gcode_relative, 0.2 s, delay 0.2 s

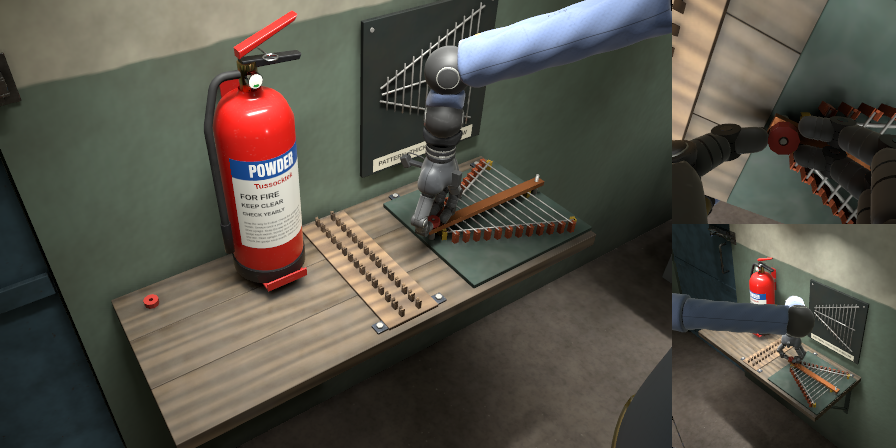R 522 -723 54, 0 0 -100, -22 -98 0, 25, tips 0 -26 159, 15 22 160, -15 21 160. Base. Camera 289 333 925, 31 -71 -63, -92 -39 -2

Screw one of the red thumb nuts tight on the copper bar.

G91 G1 X0.4 Y0.1 Z-0.6 A0.1 B-0.4 C-14.9 S4.3
M100 (thumb) 0.0 0.8 1.0
M100 (index) 0.0 -1.1 0.1
M100 (middle) 0.0 -1.1 0.4
